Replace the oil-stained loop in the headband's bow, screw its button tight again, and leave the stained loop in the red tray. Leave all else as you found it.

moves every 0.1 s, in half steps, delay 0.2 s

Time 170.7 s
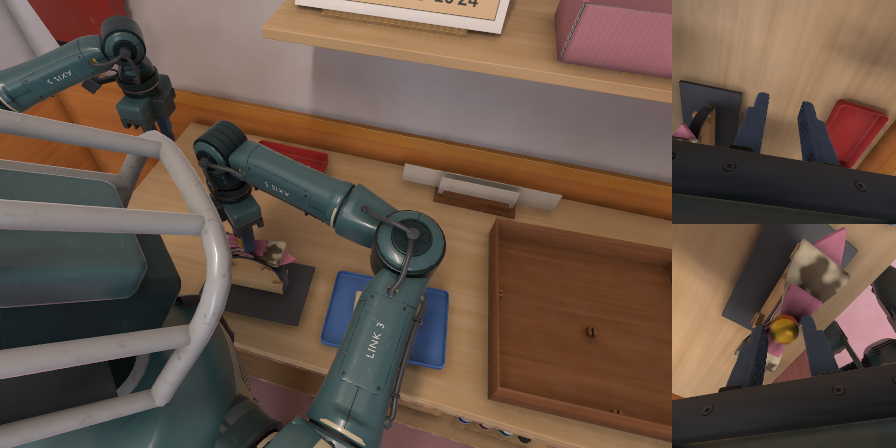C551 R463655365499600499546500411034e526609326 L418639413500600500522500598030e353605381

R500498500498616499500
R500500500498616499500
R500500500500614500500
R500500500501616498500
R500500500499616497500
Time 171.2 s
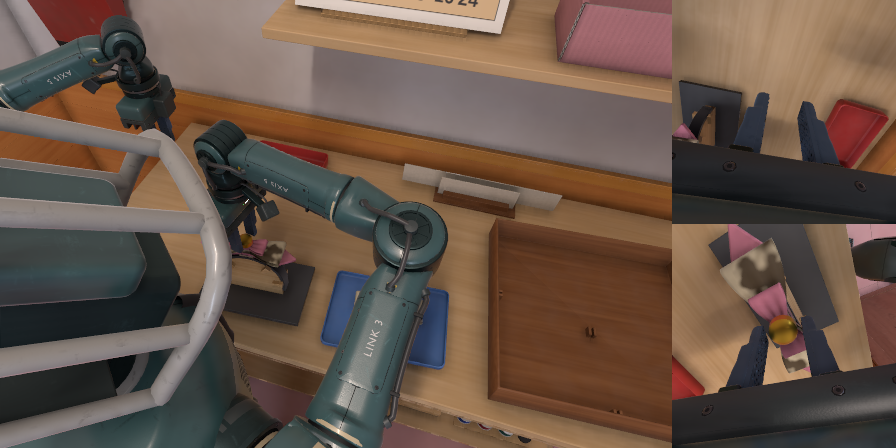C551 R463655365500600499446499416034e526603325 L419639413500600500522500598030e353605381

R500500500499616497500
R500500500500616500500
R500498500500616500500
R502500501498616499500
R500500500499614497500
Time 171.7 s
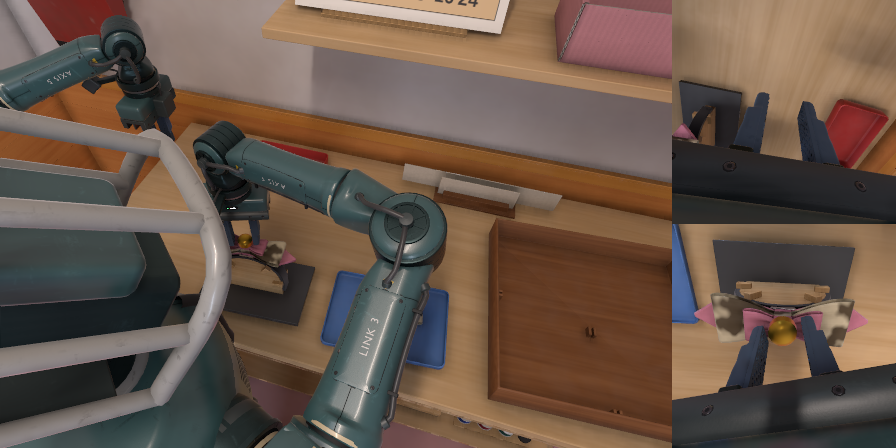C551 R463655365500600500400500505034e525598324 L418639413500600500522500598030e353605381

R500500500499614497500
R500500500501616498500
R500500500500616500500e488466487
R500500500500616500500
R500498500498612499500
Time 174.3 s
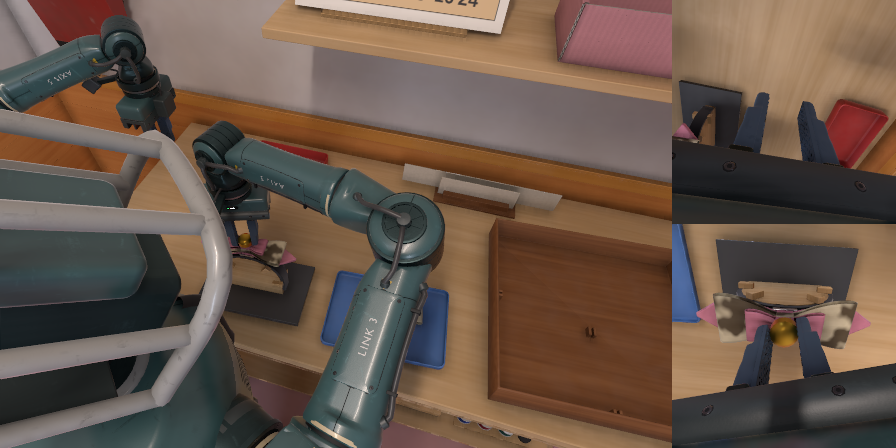C551 R463655365501600499402501483025e525598324 L419639413500600500522500598030e353605381

R496502499501386504500
R496502499499384504500
R496502499499384504500
R496502499499384504500
R496502499499384504500
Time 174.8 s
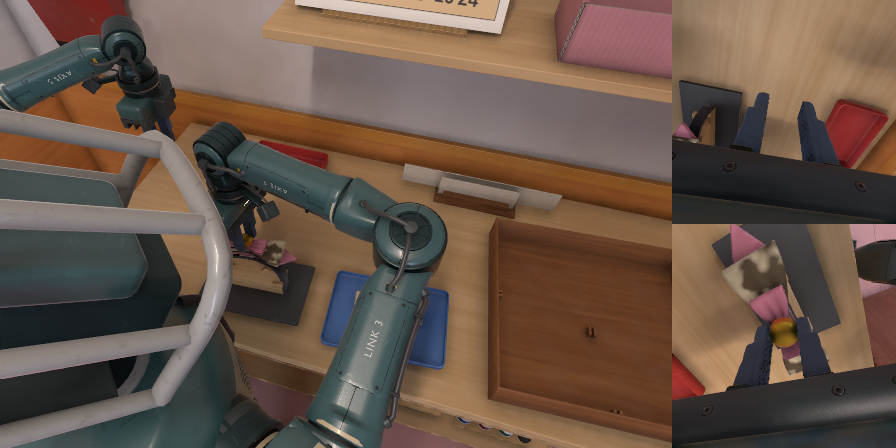C551 R463655365501600500466500406025e526604325 L419639413500600500522500598030e353605381

R497502497499384502500
R497502497499386502500
R497502497499384502500
R498502499499384502500
R499502497499384502500
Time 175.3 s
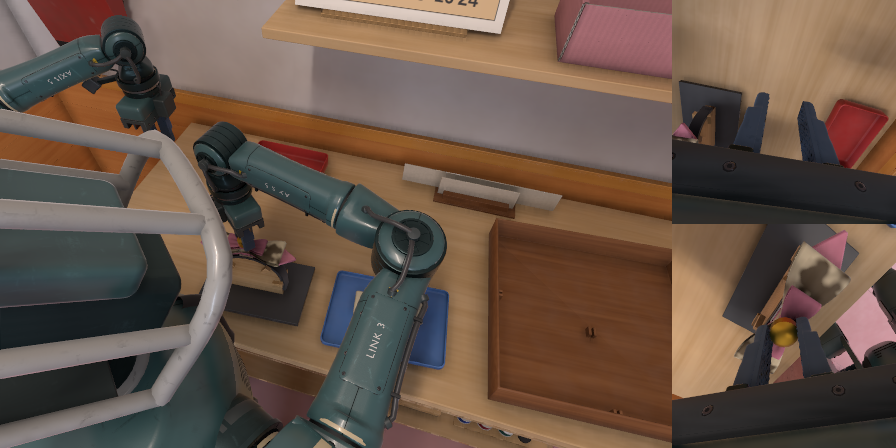C551 R463655365500600500564500423025e527609326 L419639413500600500522500598030e353605381

R498502499499384502500
R498502499499384502500
R498502499499386502500
R498502499499386502500
R498502499501398503500
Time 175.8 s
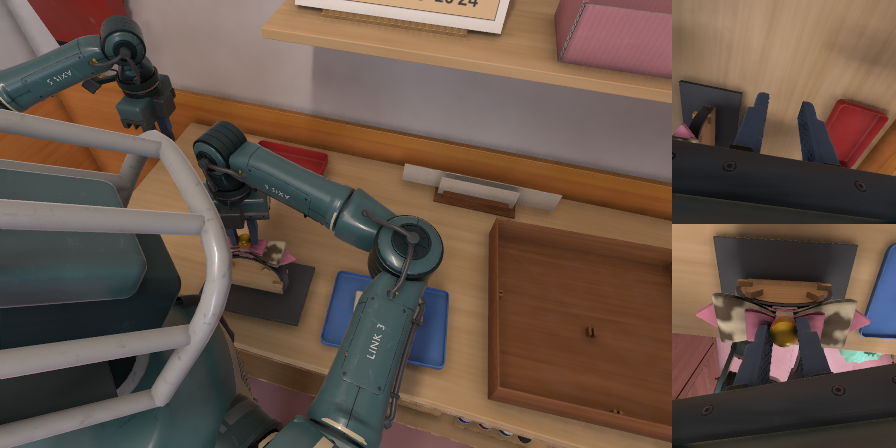C551 R463655365500600500599500517025e526612327 L419639413500600500522500598030e353605381

R498502499501416504510
R498502499499450502509
hold
R500500500499498502500
R503500499499506502500
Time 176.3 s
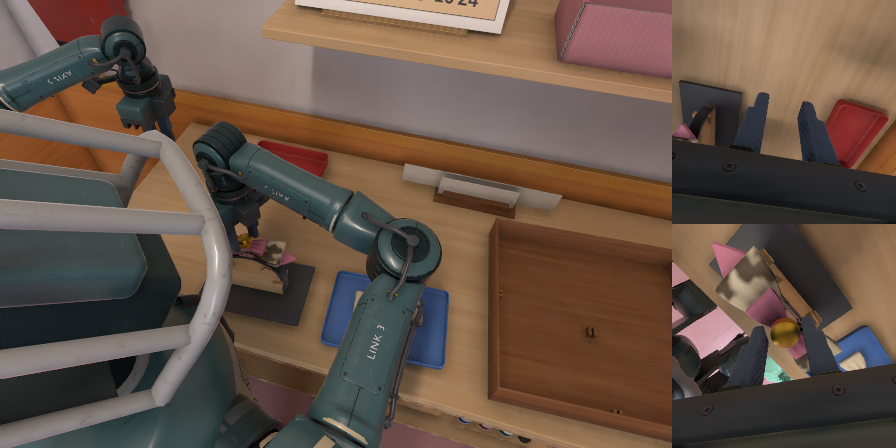C551 R462655365500600500564500577034e526614328 L419639413500600500522500598030e353605381

R501498498500532500500
R500496500501564498500
R499496502501592498500
R500500500498608499500
R500500500498614499500
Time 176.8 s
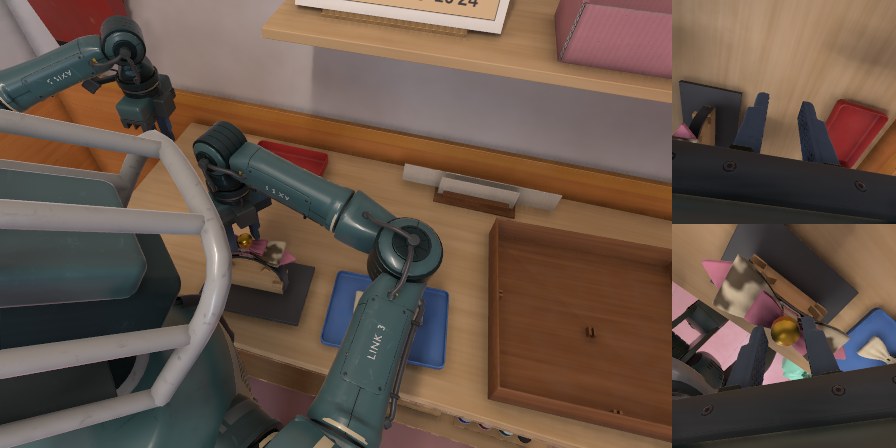C551 R463655365500600500584500554034e526613327 L418639413500600500522500598030e353605381

R500500500500614500500
R500500500501616498500
R500500500498616499500
R500500500498616499500
R500500500500616500500
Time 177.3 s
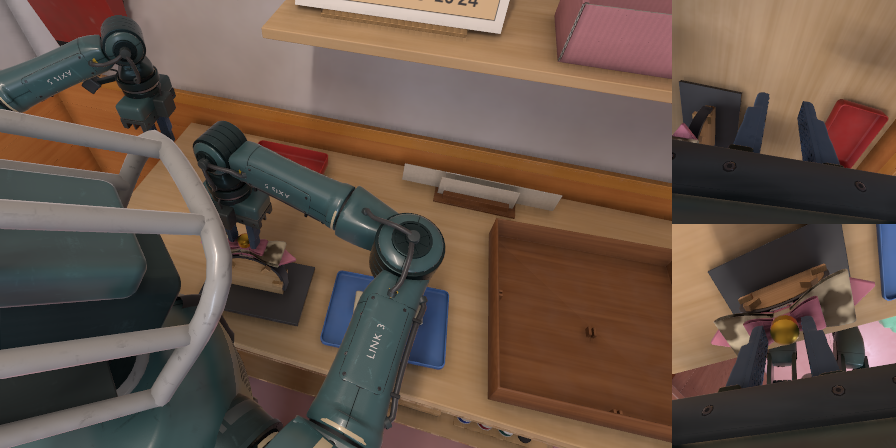C551 R463655365500600500589500455034e526610327 L419639413500600500522500598030e353605381

R500500500501616498500
R500500500499614497500
R500500500498614499500
R500500500500616500500
R502500501501616498500
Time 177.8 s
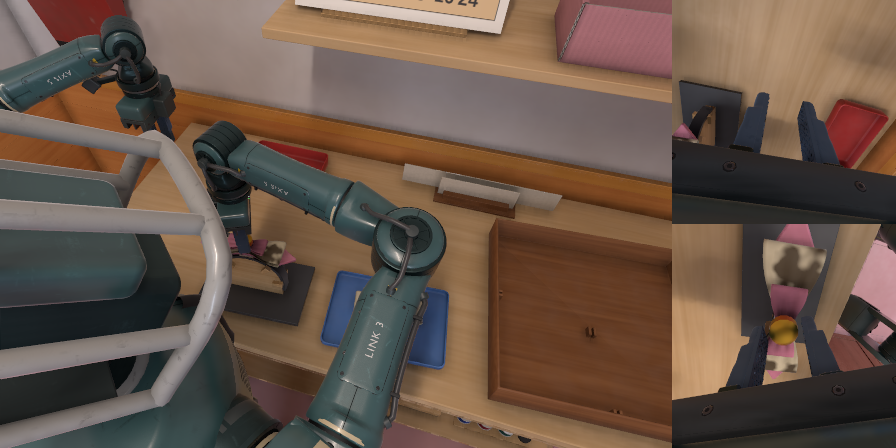C551 R463655365500600499506499400034e526607326 L418639413500600500522500598030e353605381

R500500500499614497500
R500498500498616499500e496474494
R500500500500616500500
R500500500500614500500
R500500500498614499500
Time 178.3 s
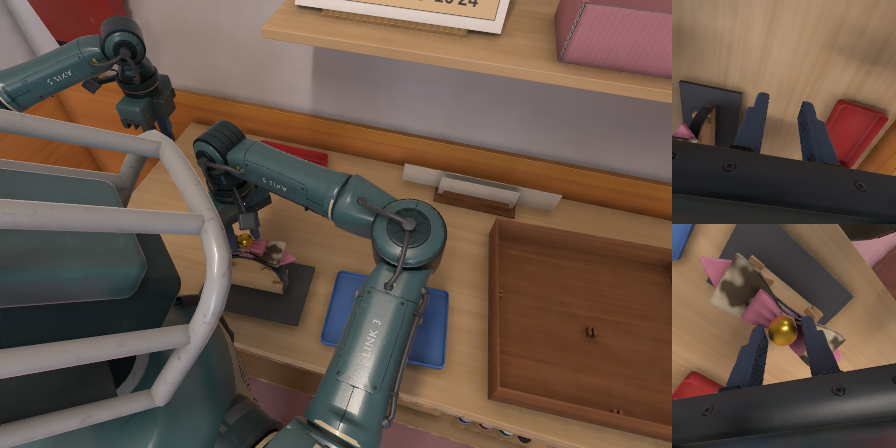C551 R463654365500600499416499445034e526602325 L418639413500600500522500598030e353605381

R500500500499616497500
R500500500499616497500
R500500500501616498500
R500498500501616498500
R500500500498616499500
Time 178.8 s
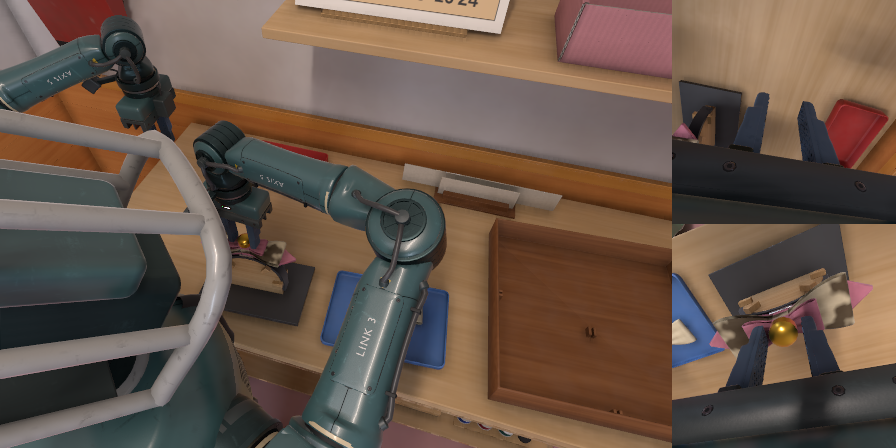C551 R463655365500600499410500544034e525596323 L418639413500600500522500598030e353605381

R500500500498616499500
R500500500500616500500
R500500500501612498500
R500502500498602499500
R500502500498582499466
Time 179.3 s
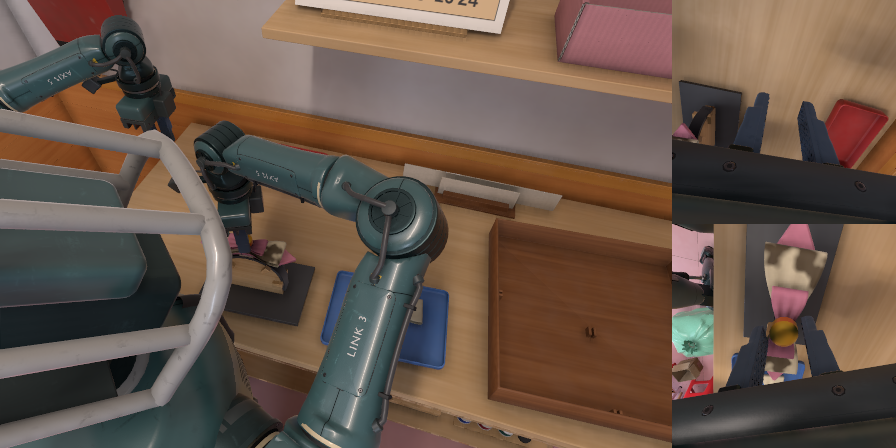C551 R463655365500600500494500600034e522588321 L418639413500600500522500598030e353605381

R500502500500548500500
R500500500500518500500
hold
hold
hold
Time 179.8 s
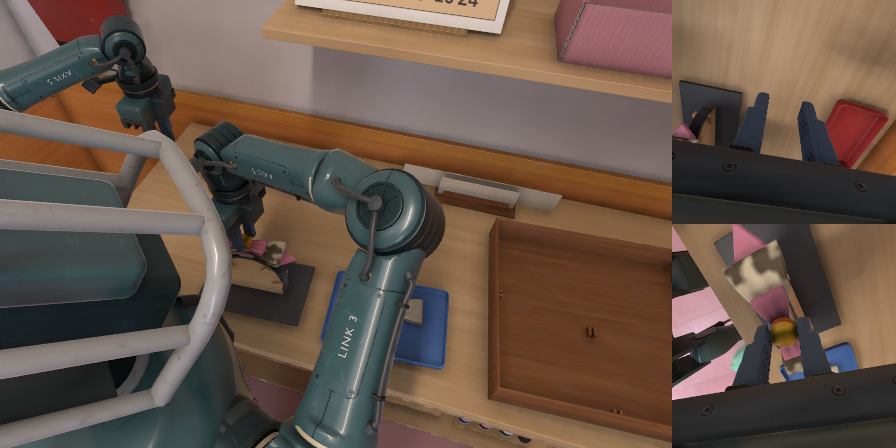C551 R463655365500600500542501591026e520584319 L419639413500600500522500598030e353605381

R500500500500466500500
R500500500500432500500
R500500500500408500500
R500502500501394503500
R500502500501386503500
R500502500501384503500
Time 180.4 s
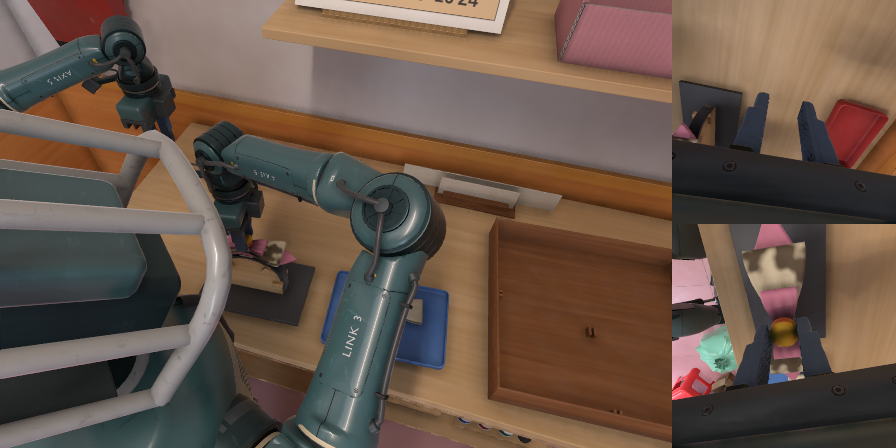C551 R463655365500600499503501600026e521587320 L418639413500600500522500598030e353605381

R500502500502384501500
R498502499501384503500
R498502499501384503500
R497502501501384503500
R497502501501384503500
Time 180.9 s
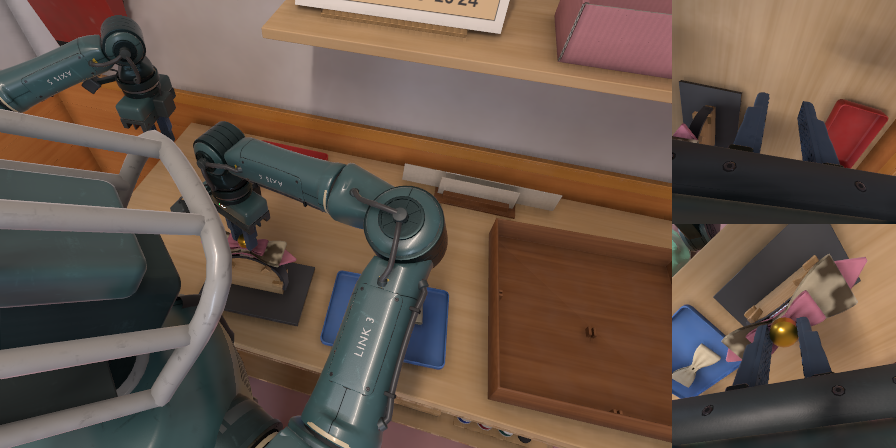C551 R463655365500600500415501553026e524595323 L418639413500600500522500598030e353605381

R497502501501384504500
R497502501499384504500
R496502499499384504500
R496502499501384504500
R496502499501384504500
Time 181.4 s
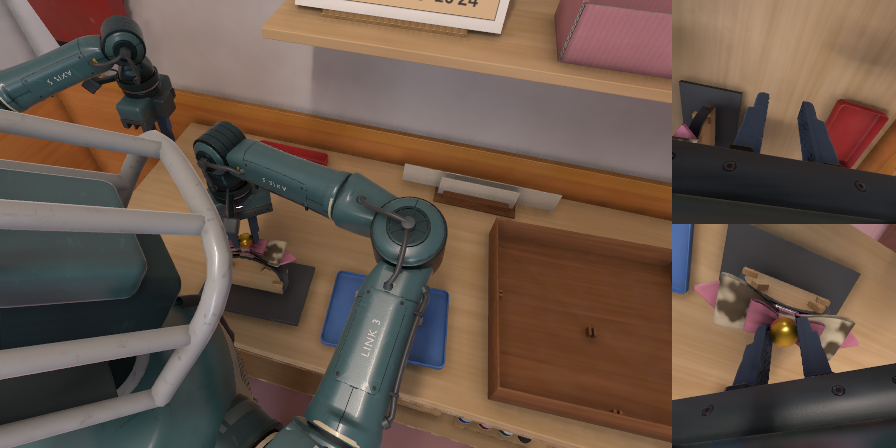C551 R463655365501600500412500453026e526601325 L419639413500600500522500598030e353605381

R496502499499384502500
R496502499499384502500
R498502499499384502500
R499502497499384502500
R499502497499384502500
